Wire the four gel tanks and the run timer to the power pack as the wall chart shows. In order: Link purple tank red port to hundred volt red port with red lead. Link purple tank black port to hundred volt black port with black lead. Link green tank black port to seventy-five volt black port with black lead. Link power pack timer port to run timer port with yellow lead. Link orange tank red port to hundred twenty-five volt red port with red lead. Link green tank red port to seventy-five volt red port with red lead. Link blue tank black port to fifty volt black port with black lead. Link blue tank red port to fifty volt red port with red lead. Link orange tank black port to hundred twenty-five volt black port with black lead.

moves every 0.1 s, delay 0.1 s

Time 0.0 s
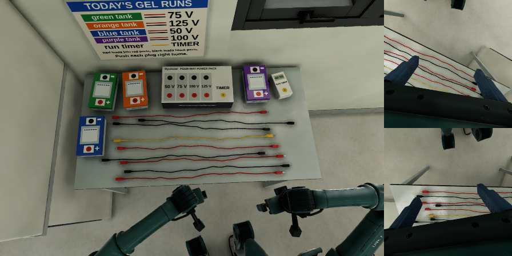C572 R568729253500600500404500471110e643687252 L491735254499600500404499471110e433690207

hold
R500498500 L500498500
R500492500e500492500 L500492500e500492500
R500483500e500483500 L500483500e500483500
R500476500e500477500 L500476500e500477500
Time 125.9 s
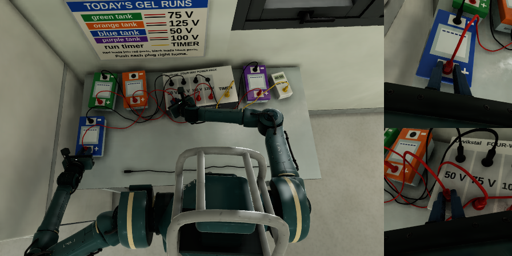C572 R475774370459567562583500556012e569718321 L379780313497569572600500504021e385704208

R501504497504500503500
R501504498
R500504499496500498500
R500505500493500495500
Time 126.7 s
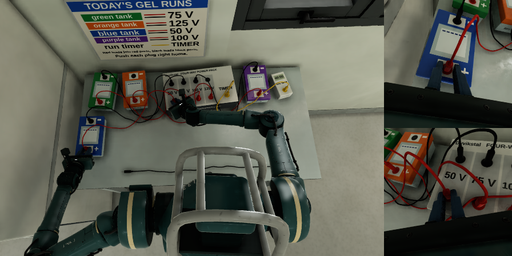C572 R475774370459568561583500556012e568717321 L379780313497569572600500504021e385704208

R501505499
R500499499
R500498499
hold
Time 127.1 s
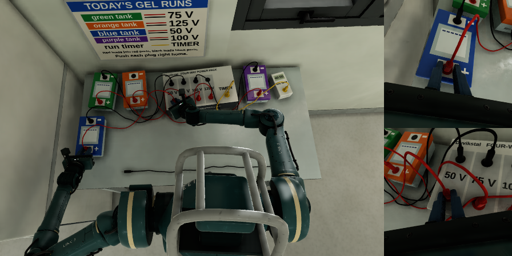C572 R475774370460569560583500556012e568716322 L379780313497569572600500504021e385705208

hold
hold
R500498499500500500510
R500498499500500500509
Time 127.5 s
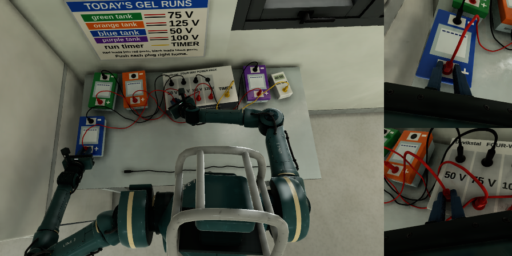C572 R475774370460569560583500556017e568716322 L379780313497569572600500504021e385705208

hold
hold
R501498500 L500499500499501500500
R504490495499500499500 L500496496
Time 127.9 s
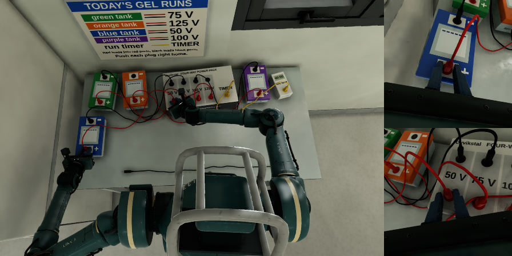C572 R475773370460569560583500556021e568716322 L379780313497569572600500504021e385704209

R508480489499499498500 L501492492498502501500
R513468483497497494500 L500487487495504505500
R516461477495495491500 L501483484492507508500
R519460475494493488500 L501483482490510509500
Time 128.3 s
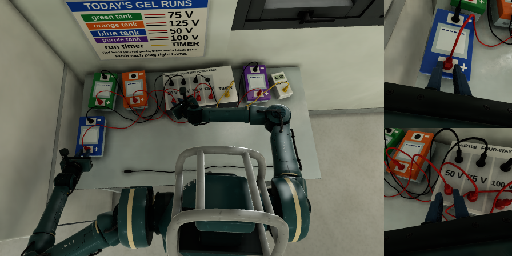C572 R480761363463574556581496559021e574707324 L379775308497574567600506498021e386698206

R522464474493492486500 L502484482488511510500
R527469474493492486500 L503485483488511511500
R531473473492493486500 L504485483488511511500
R536480472492493486500 L505486483488511511500
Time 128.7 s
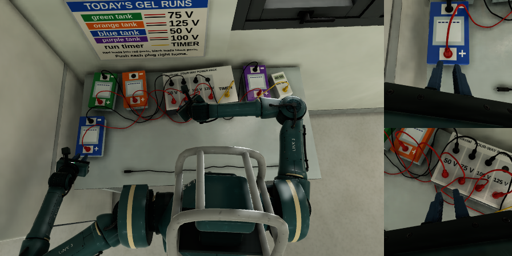C572 R491748352473586544572487568021e581693324 L380768301494584555596520480021e387689203

R539486472492492486500e520476495 L508487485488511511500
R543494473493492485500e522481494 L512489488488511511500
R545499474493493485500e523485493 L515492492487511510500e496495507
R546505474492493486500e522491492 L518497498487511510500e491499514
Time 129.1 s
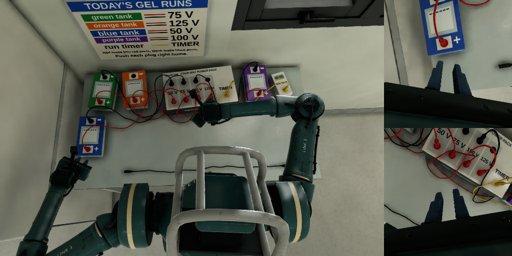C572 R508744340487593533561481577021e590685322 L384763295488591541587529460021e387685203

R546508475492493486500 L519501502488511511500e487502522
R546509476492492486500 L520502506488511511500e484503530
R546511477492492486500 L520504508488511511500
R546513478492493485500 L520506508488511511500
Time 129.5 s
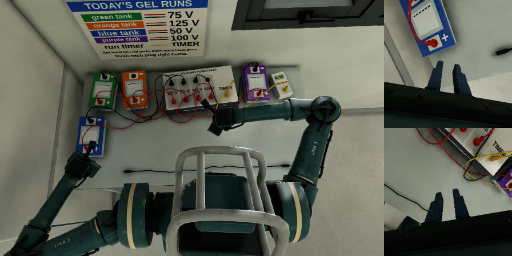C572 R527748330503597523548479585021e600683318 L393764297479594527574533441021e381687215

R546513479493493485500 L520507507488511511500
R546514478493492486500 L520508504488511510500
R545515478492492486500 L520508502488511510500
R545515479492493486500e516501490 L520507501488511511500
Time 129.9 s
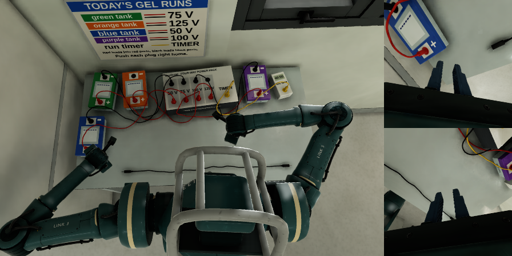C572 R549754320523596513532480592021e608684313 L402768299466593514555532423021e376690234

R545516480493493486500e514501490 L520508500488511511500
R545516481493493486500 L520509499488511511500
R545516480493493486500 L519509498487511511500
R544516480493492486500 L519508498487511511500
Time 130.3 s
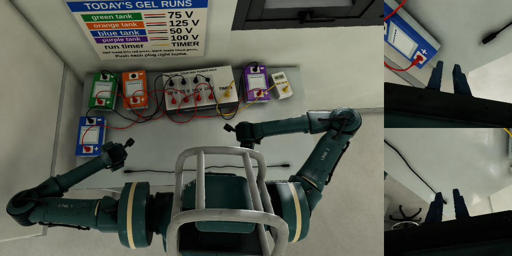C572 R568761312541591507519484597021e615686309 L410771298453588505537525410021e376697254

R544516481493492486500 L519509496488511511500
R544516481493493486500 L519509494488511511500
R543517482493493486500 L519510492488511511500
R543518482493493486500e508508492 L519510489488511510500e521518541
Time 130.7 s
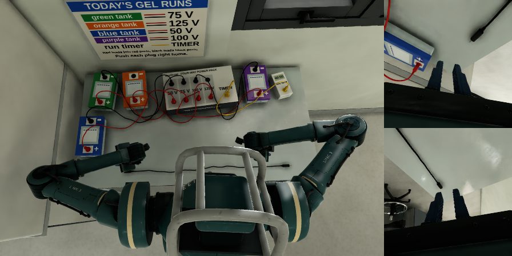C572 R586768304558581503506492600021e621690304 L418775295439579499518513403021e382706273

R543519482493493486500e508508492 L519511486488511510500e524513543
R543521482494494488500 L517514486490509509500e527512541
R540524483495495491500e517519481 L515516487492507507500e527512534
R527523488497497495500e516522480 L510514491495504504500e518509521
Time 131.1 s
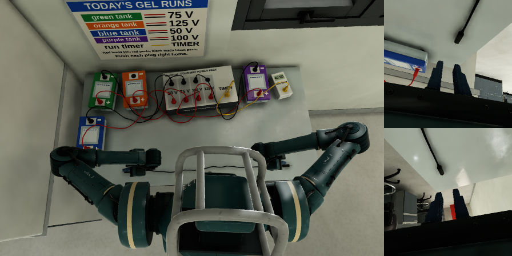C572 R602776298569572502497499600021e626695298 L424780290430572497506502400021e392711289

R514519494e509520486 L504511495e510503511
R504511498e503511494 Le504500504
L499502500500500500500
hold
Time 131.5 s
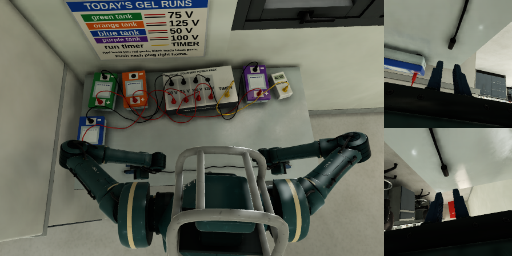C572 R605782296571571502497500600021e629700295 L425783289429571497504500400021e395712292

hold
R505509501 L493509499500501500500
R510519501e503509494 L487519499
R509528500e501518494 L488528499500501500500
R505531500e496521499 L493532500
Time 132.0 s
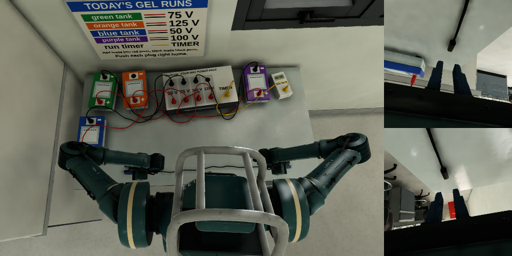C572 R608787297571571502497500600021e629704293 L421788289429571498503500400021e394714290

R502526501e493517503 L497527499500501500500
R501517501501500500500e494510504 L499517500
R500508500 L501508500
R500503499
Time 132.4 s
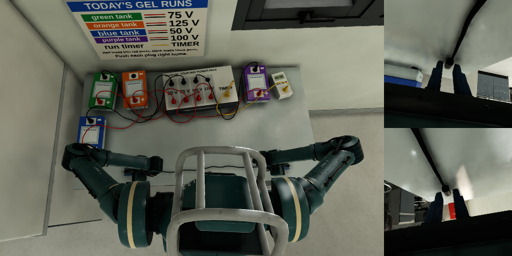C572 R609796297571571503497500600021e627709294 L420798288429570498502500400021e396718291

hold
hold
R500501500 L502502500
R500502500500500500479e501504497 L504502500500500499479
Re501503497
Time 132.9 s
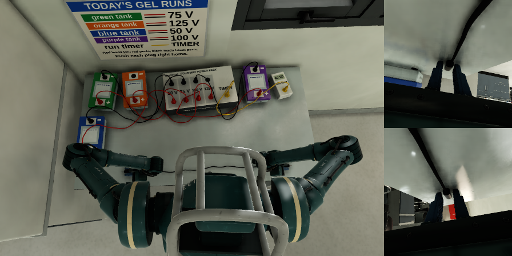C572 R609797297571571503497500600021e627709294 L420798288428570498502500400021e397718291

hold
hold
R500500499 L502500501
R498490499 L504492501501500498500
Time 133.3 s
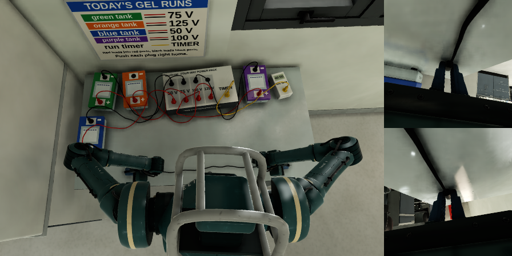C572 R609797297571571503497499600012e627710294 L421798288428570498502500400012e397718291

R495477500500501502500 L505480502502499497500
R489462503503503506500 L507465503505495494500
R485453506506506509500 L508456506507492492500
R481452512507508512500 L508454512509491490500
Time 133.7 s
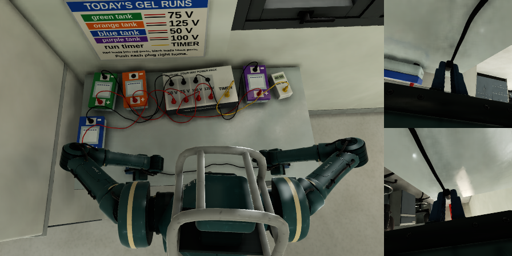C572 R605786297566575503500497600012e633702288 L423787289434575499507504400012e392711288

R478456517508508513500 L506457519511490489500
R474462523508508514500 L504462526511489488500
R471467528508509514500 L502466532511488487500
R469472533508509515500 L501471536511489487500
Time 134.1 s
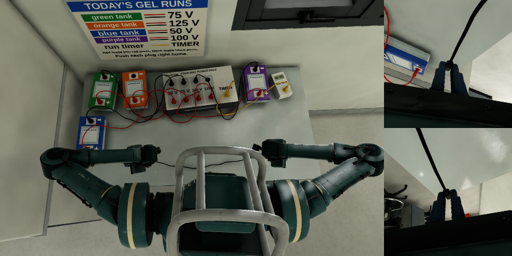C572 R596768305551586505513487598012e636694284 L426770298447585502523517404012e384700280

R468475535508509515500 L500475539512489487500
R467478535508508514500 L500478541512489487500
R467480536508508514500e492488514 L499480542512489487500
R467481537508508515500 L498482543511489488500
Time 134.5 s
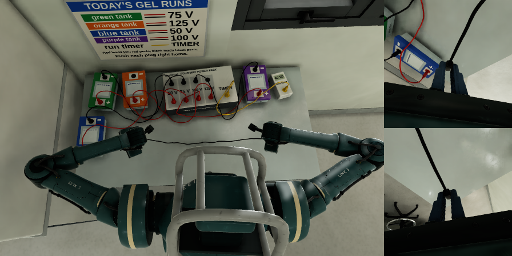C572 R582757319533594510528480594012e633690289 L426760315463592509543525413012e381695274

R467482537508509515500 L498484543511489488500
R467484537508509515500 L498485544512489488500
R467485538509508514500 L497487545512489487500e499494500
R467486538509508514500 L497488545512490487500
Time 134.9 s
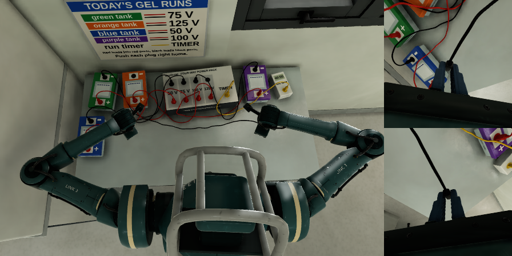C572 R568750335514597518545478587012e628688296 L425753333477596519561529426012e381693274

R466487538508508515500 L497488546512490488500
R466488539508508515500 L497490546512489488500
R467489539509509515500 L497492546512489487500
R467491539509509515500e485502515 L498494546512489487500
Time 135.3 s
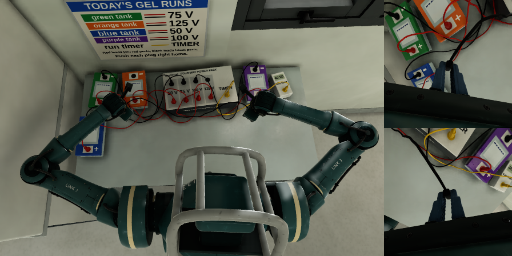C572 R554744351497596528559479578012e623688302 L424749352491594532577527442012e382693276

R466493539509508514500e485502515 L498496546512489488500
R466496540508508514500 L498499547512489488500
R466499540508509515500 L497504546512489487500
R467504540509509515500 L498510545512489487500
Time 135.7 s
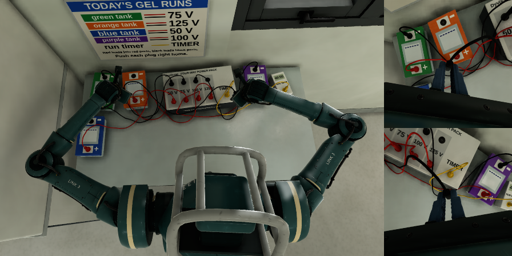C572 R540741367481589541572485567012e615690309 L423748372502588547589520459012e385695282

R468511538509508514500 L499518542512489488500
R472523535509508514500 L500528537512489488500
R476533531508508514500 L500536530512489488500
R482543524507507512500 L501542523510491490500
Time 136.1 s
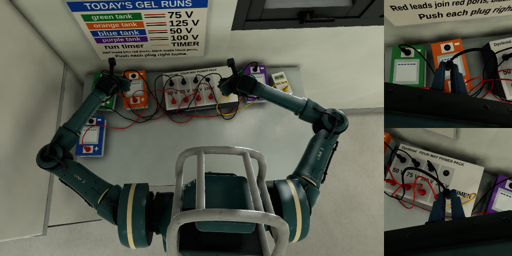C572 R525749385468577555583495555012e607700314 L423758390509577563598506479012e389702287

R488546517506506509500e488532501 L502543517507493492500e511521510
R493540511504503506500e490524500 L502536511504496496500e510516509
R497527506 L502525506502498499500e508511507
R499514502 L501513502
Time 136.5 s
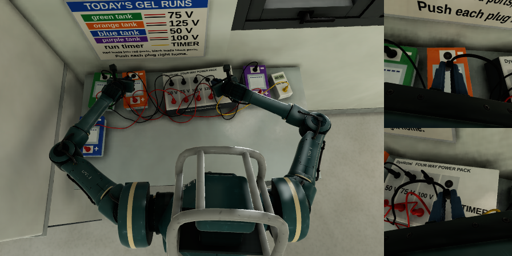C572 R522764390464571561586500551012e602710315 L423771396510572569599500486012e393709291

hold
hold
hold
hold
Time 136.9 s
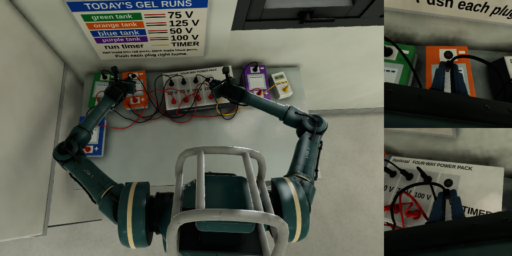C572 R521766390464571561586500551012e602711315 L423773396510571569599500486012e393710291

R496501508501501500500 L502501509
R491503517 L503503518501500499500
R488505520501500501500 L504505523
R490504519 L502505521501500500500
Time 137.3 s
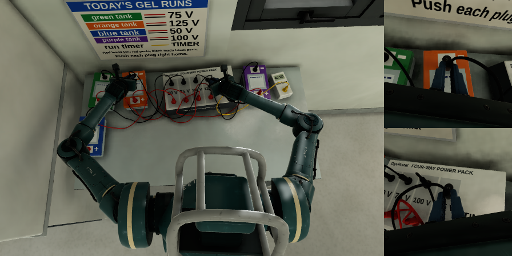C572 R518768397464570562586500550012e597712317 L424775403510571570599499486012e398711295

R493504513 L502504515
R495503508501500500500 L501504509
R497505503 L500506504
R499506501 L500506502
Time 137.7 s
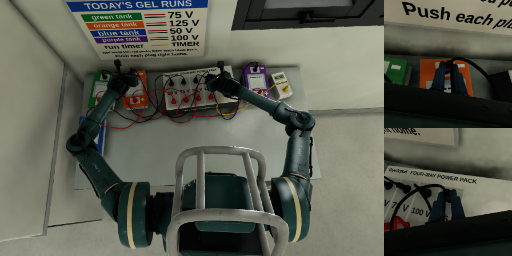C572 R516769400464569562586500550012e592713318 L425777407510570570599500486012e402713299

R500506500 L500506500
R500505500 L500505500
R500504500 L500505499
R501503500
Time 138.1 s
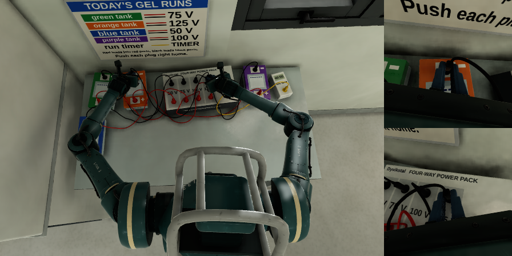C572 R516770400464569563586500550012e592714318 L425777407510570571599500486012e403714299

hold
hold
R501505500 L500505500
R500509500 L500509500
R501512500 L500512499
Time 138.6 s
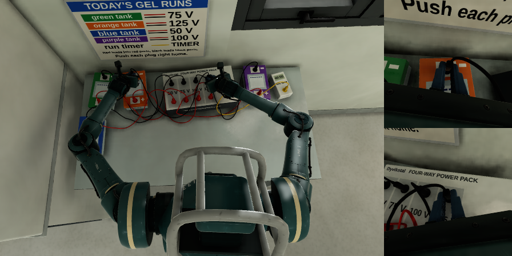C572 R516771400463569563586500550012e592715318 L425778407510570571599500486012e403714299

R501515499 L500514499
R501516499 L500516499
R501518499 L500518499
R501518499 L500518499
